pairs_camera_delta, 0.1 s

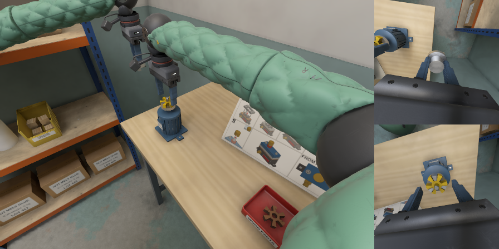R -71 -99 623, 3 73 68, -62 -53 59, 73. L -193 -257 696, 2 73 68, -51 -58 63, 33. Camera 520, -2 -73 -68

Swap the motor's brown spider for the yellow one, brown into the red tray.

R: position x=+2 y=-18 z=-29 rotation rx=+0.1 ry=+0.0 rz=+0.0 | L: position x=+2 y=+2 z=-2 grip=-33
